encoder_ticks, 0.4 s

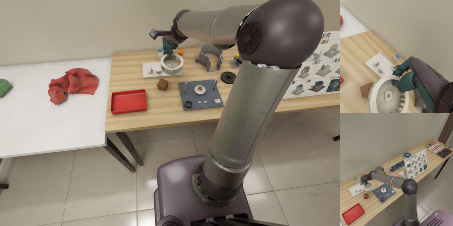R joints 13 23 22 93 -4 29 -3, 613 78 161, -2 5 -100, 98 20 -1, 0, tips 14 37 124, 23 50 125, 6 54 125, -10 43 56, -22 42 51. Torso joints 655. Base. Camera 10 145 645, 51 -7 -86, -13 -99 0
2199,2310,2299,3106,2004,2379,2012,0,14,37,124,23,50,125,6,54,125,-10,43,56,-22,42,51,655,0,0,2048

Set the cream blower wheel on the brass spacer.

2384,2256,2319,3199,2113,2381,1877,0,15,51,120,22,45,123,5,48,122,-11,43,56,-22,42,50,655,0,0,2048
